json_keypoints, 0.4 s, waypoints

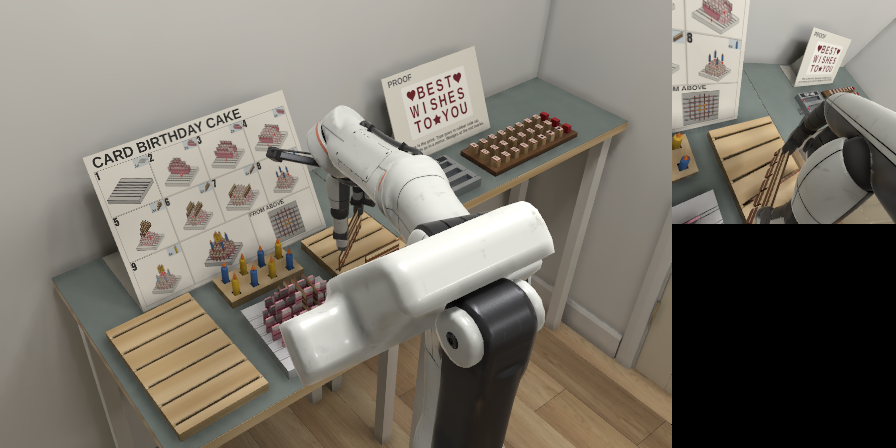R 586 -246 154, 1 0 -100, 59 -81 1, 53, tips 21 15 177, 21 115 178, 9 64 89, -14 61 79, -31 59 73. Base. Camera -234 387 973, 63 -46 -62, -59 -81 0
{"arm": {"points": [585.1, -245.5, 273.8, 564.7, -216.3, 153.5, 607.9, -275.1, 154.0], "thumb": [21.2, 15.4, 176.8], "index": [20.8, 114.8, 178.0], "middle": [9.1, 64.5, 88.9], "ring": [-14.2, 61.0, 79.4], "little": [-30.8, 58.9, 72.5]}, "base": [0.0, 0.0, 0.000]}

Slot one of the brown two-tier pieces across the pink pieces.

{"arm": {"points": [561.2, -198.5, 284.6, 536.7, -183.9, 164.6, 586.5, -211.0, 164.5], "thumb": [22.0, 25.4, 176.2], "index": [21.8, 106.1, 177.7], "middle": [9.2, 64.5, 88.8], "ring": [-14.5, 60.8, 79.4], "little": [-30.2, 58.9, 72.7]}}
